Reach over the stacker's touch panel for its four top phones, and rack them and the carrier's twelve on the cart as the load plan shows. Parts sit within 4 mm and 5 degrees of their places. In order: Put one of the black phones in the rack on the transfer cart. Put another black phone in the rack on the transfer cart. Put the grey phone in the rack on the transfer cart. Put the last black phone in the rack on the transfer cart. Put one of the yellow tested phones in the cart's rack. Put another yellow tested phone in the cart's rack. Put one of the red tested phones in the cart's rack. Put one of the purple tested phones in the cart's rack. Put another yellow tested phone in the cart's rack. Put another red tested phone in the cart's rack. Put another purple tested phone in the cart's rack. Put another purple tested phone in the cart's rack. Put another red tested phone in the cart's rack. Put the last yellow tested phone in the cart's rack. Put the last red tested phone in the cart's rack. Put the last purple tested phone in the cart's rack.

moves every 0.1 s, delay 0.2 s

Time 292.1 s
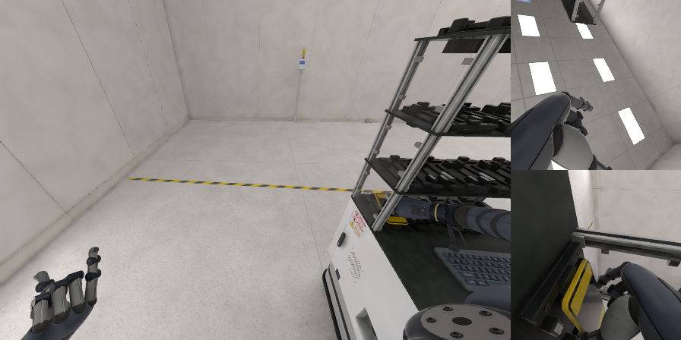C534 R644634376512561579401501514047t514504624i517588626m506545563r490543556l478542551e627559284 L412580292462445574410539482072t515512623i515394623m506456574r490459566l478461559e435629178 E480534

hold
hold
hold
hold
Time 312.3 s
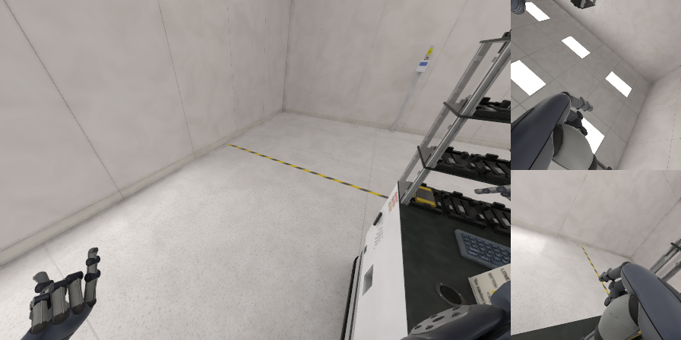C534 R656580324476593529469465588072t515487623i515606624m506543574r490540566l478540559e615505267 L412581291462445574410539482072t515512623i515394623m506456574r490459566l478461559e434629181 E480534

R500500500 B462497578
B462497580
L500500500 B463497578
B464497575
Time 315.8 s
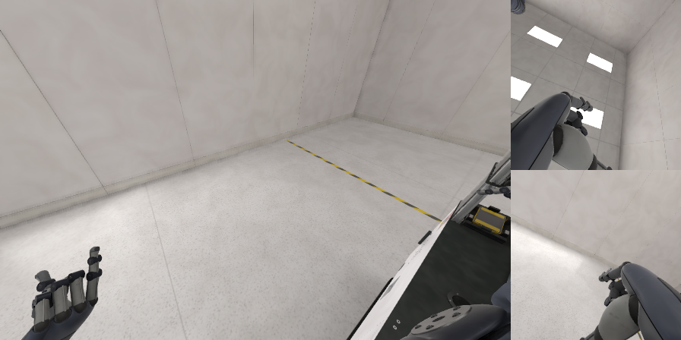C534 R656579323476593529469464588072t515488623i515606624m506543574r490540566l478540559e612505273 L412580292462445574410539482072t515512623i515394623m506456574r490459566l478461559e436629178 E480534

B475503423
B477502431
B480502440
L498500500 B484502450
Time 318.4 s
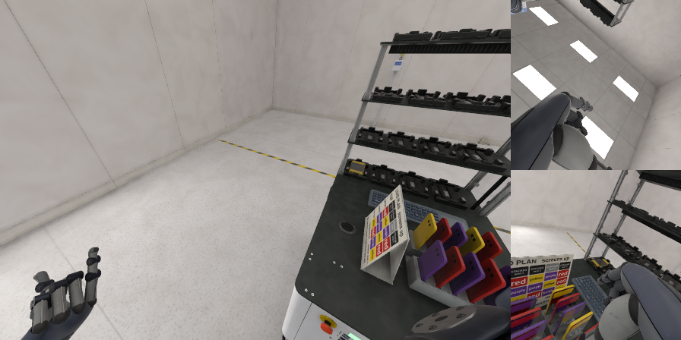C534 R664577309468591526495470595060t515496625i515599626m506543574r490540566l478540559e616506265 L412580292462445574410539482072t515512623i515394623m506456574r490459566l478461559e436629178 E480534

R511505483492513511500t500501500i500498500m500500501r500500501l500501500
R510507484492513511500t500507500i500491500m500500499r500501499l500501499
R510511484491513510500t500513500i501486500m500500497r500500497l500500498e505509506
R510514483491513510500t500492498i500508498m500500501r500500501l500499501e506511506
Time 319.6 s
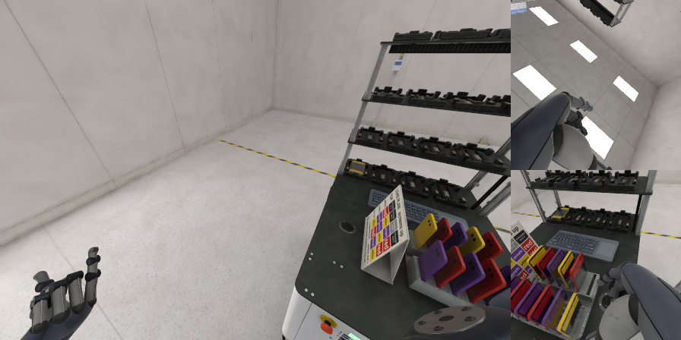C534 R676598287443579521551514585059t515496624i515597625m506544574r490540566l478539559e625523266 L412580292462445574410539482072t515512623i515394623m506456574r490459566l478461559e435629178 E480534

R497519502
hold
hold
R499499500
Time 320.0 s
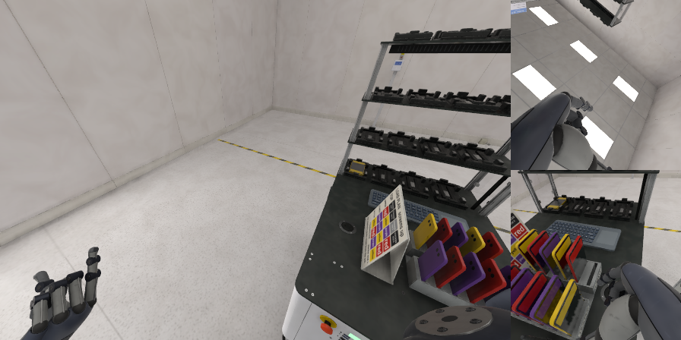C534 R674611288442579521552515584059t515496624i515597625m506544574r490540566l478539559e628529266 L412580292462445574410539482072t515512623i515394623m506456574r490459566l478461559e435629178 E480534

hold
hold
hold
hold
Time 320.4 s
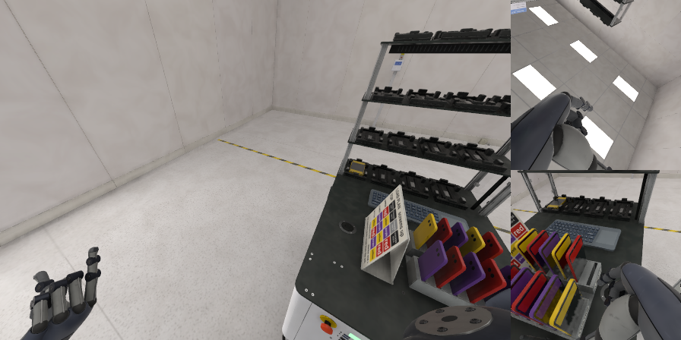C534 R675611288442579521552515584059t515496624i515597625m506544574r490540566l478539559e628529266 L412580292462445574410539482072t515512623i515394623m506456574r490459566l478461559e435629178 E480534

hold
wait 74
R491511503
R483522507500501500500
R481526509
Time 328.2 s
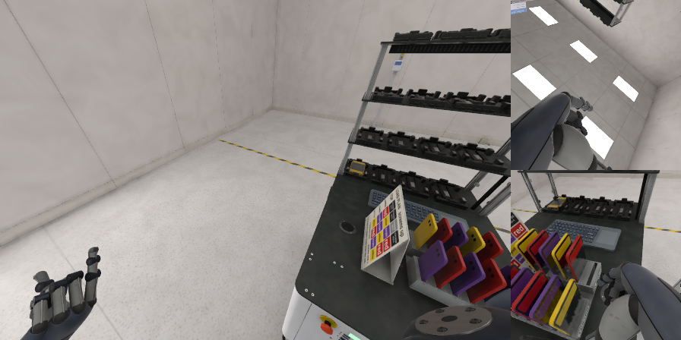C534 R674612288442579521552515584059t515496624i515597625m506544574r490540566l478539559e628529266 L412580292462445574410539482072t515512623i515394623m506456574r490459566l478461559e435629178 E480534

R484523508
R485521505
R486517503
R491510501
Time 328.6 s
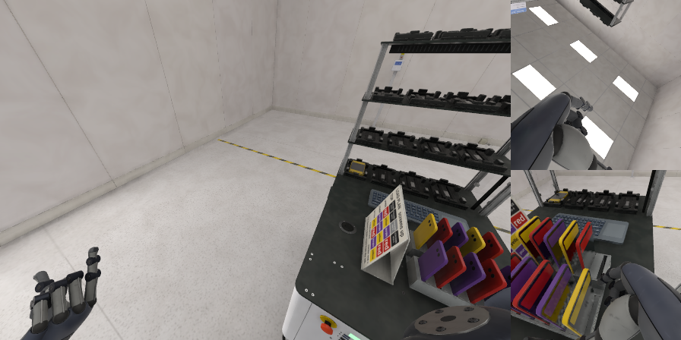C534 R667622291442579521552515584059t515496624i515597625m506544574r490540566l478539559e627529267 L412580292462445574410539482072t515512623i515394623m506456574r490459566l478461559e436629178 E480534

hold
hold
hold
Rt500501500i500499500
Rt500509500i500490500
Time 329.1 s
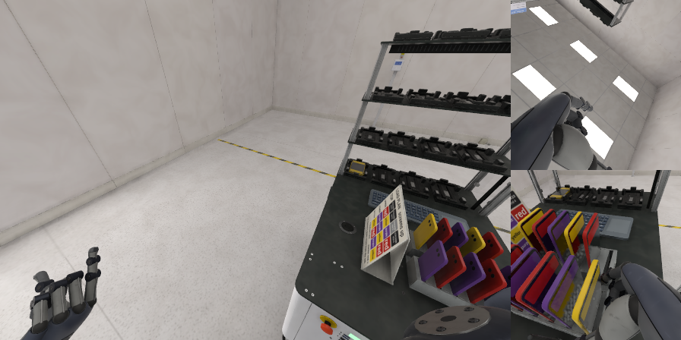C534 R664626292442579521552516584058t515497624i515597625m506544574r490540566l478539559e628530268 L412580292462445574410539482072t515512623i515394623m506456574r490459566l478461559e435629178 E480534

R500500500500500500500t500512500i500488500
Rt500512500i500501500
Rt499500500i500498500
Rt500508500i501487501m500500499r500500499l501500499
Rt500516500i501475500m500500497r500500497l501500497
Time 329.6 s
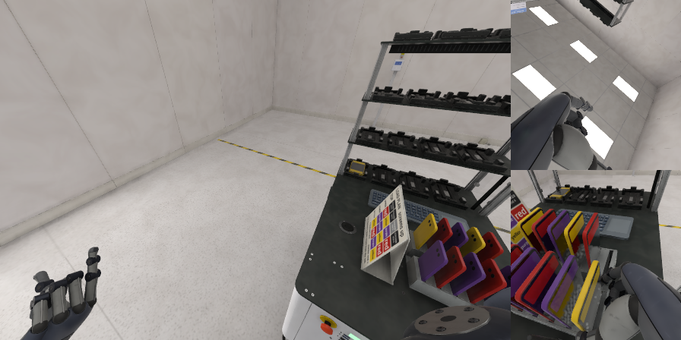C534 R664626292442579521552516584048t515506624i515595625m506544574r490540566l478539559e628530268 L412580292462445574410539482072t515512623i515394623m506456574r490459566l478461559e435629178 E480534

Rt502525498i502471499
Rm500500497r500500497
Rt502525498m500500497r500500497l500500498
Rm500500497l500500498
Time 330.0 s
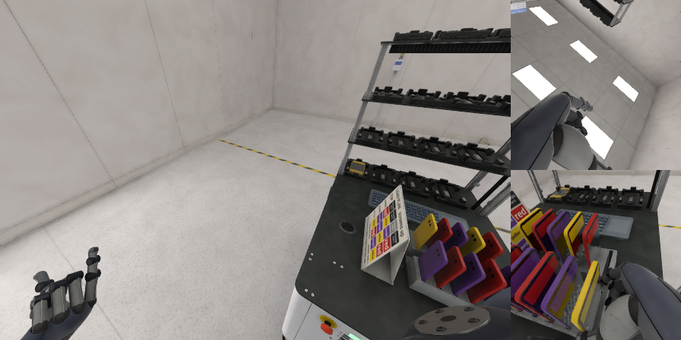C534 R664626292442579521552515584046t515506624i515591626m506544571r490540563l479539557e628530268 L412580292462445574410539482072t515512623i515394623m506456574r490459566l478461559e435629178 E480534

Rm500500497r500500497l500501498
Rm500500497r500500497l501501498
hold
R499499499m500500497r500501498l500501498
R499488499
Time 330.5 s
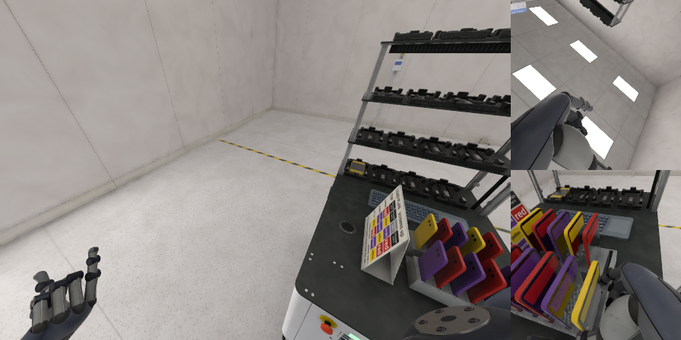C534 R664626292442579521552515584046t515506625i515591626m506544567r490540560l479540554e628530268 L412580292462445574410539482072t515512623i515394623m506456574r490459566l478461559e435629178 E480534

R500473500
R500461499t503525498i501472498m500501498r499501499l500501499e489473500
R499456499
R499454500
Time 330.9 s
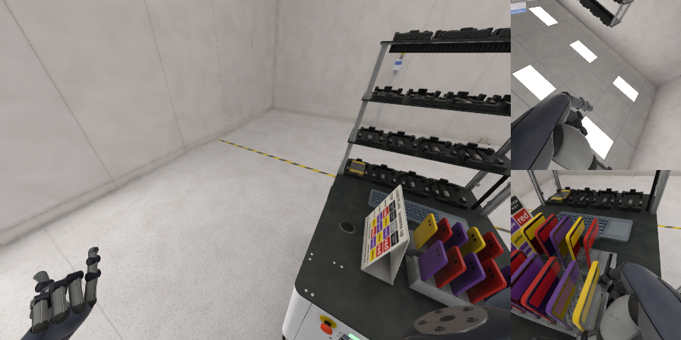C534 R664621292442579521552516584046t515506625i515591626m506544564r490541558l479541552e626526267 L412580292462445574410539482072t515512623i515394623m506456574r490459566l478461559e435629178 E480534

R500455501i502473498r500501499
R500455501501499500500
R499454501502498500500
R496458503506494498500
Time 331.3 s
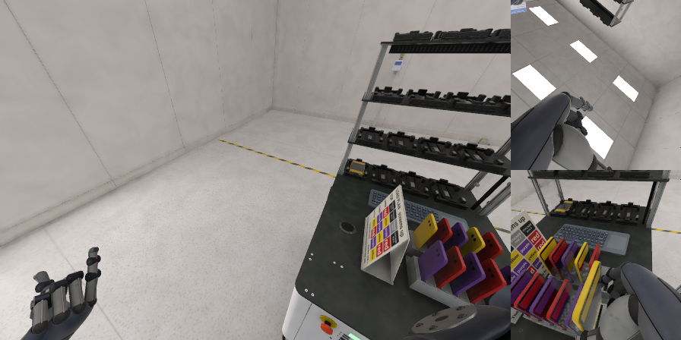C534 R664602292443579521552516584047t516506625i514591625m506545563r490542557l478542551e620514267 L412580292461445574410539482072t515512623i515394623m506456574r490459566l478461559e436629178 E480534

R494466506510490497500
R492477508512488496500
R492487508513487495500
R492492509513486495500
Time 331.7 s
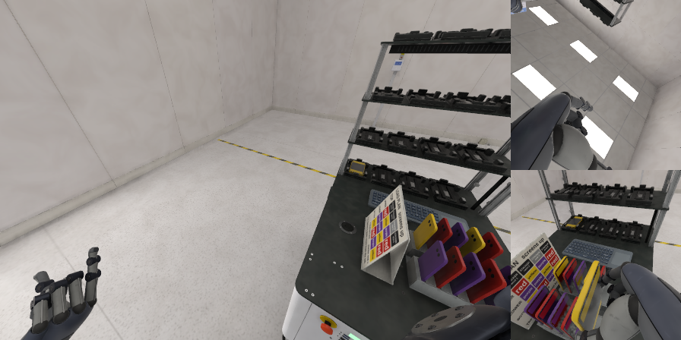C534 R662585293443579523545507589047t516506625i514590625m506545563r490542556l478542551e616506264 L412580292461445574410539482072t515512623i515394623m506456574r490459566l478461559e436629178 E480534

R492493509513486495500
R491493509513486495500
R490492510513486495500
R490491510512486495500t500525497r500501499e504505497
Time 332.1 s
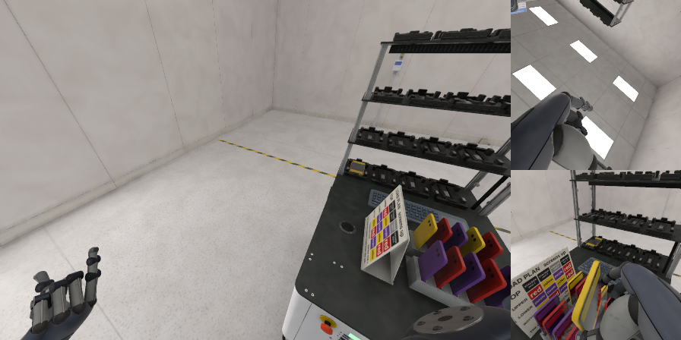C534 R659581297444579526526487596047t516506625i514590625m506545563r490542556l478542551e616506259 L412580292462445574410539482072t515512623i515394623m506456574r490459566l478461559e435629178 E480534

R490491510511486494500
R490491511511485494500
R490491512511485494500
R490490512511485494500
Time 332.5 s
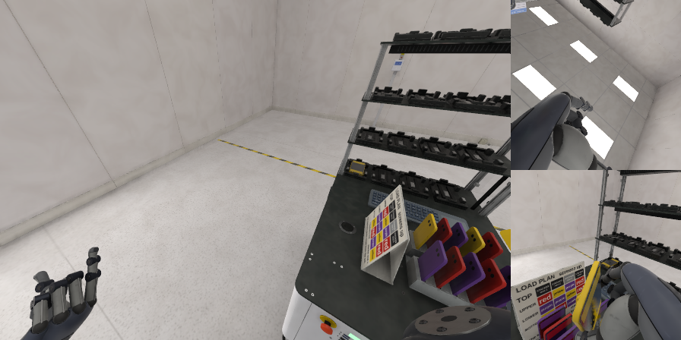C534 R655577302445579529504468595047t515505624i514590625m506545563r490543556l478542551e618508257 L412580292462445574410539482072t515512623i515394623m506456574r490459566l478461559e435629178 E480534

R489489512511485493500
R489489512511485493500
R489488513511486493500
R488488514510486493500
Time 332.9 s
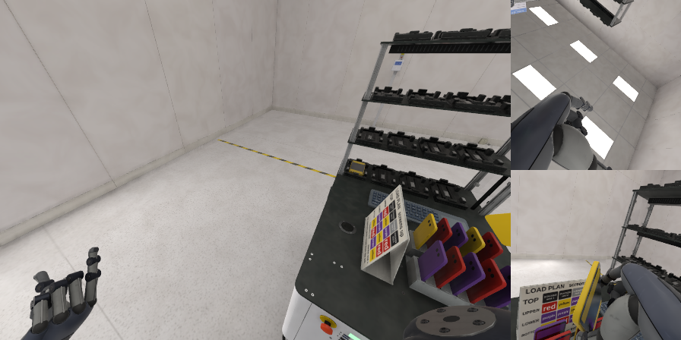C534 R650573307447579529480455587047t515505624i514590625m506545563r490543556l478542551e619510256 L412580292462445574410539482072t515512623i515394623m506456574r490459566l478461559e435629178 E480534

R488488514510486492500
R488487514510486492500
R487486514510486492500
R489488513509487492500
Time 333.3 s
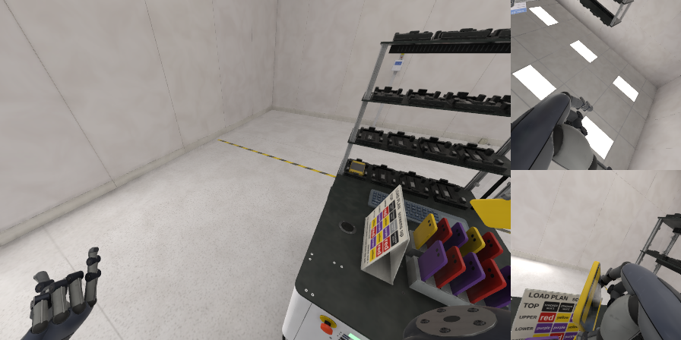C534 R646569313449581530457446572047t515505624i515590625m506545563r490543556l478542551e619510257 L412580292462445574410539482072t515512623i515394623m506456574r490459566l478461559e435629178 E480534

R491490511507489493500
R494493507505493496500
Rt502526498
hold
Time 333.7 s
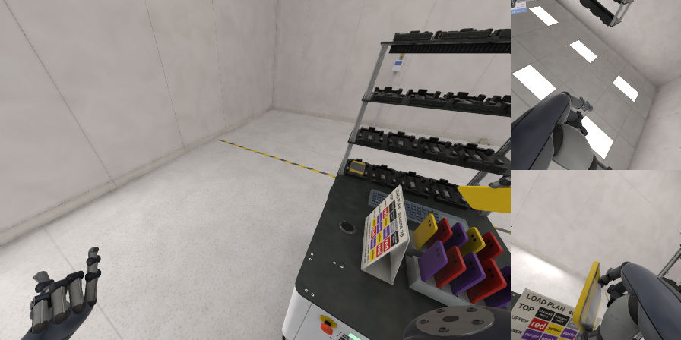C534 R641564319453583531438444555047t515505624i515590625m506545563r490543556l478542551e619510259 L412580292462445574410539482072t515512623i515394623m506456574r490459566l478461559e436629178 E480534

hold
hold
B500500500
B500500505
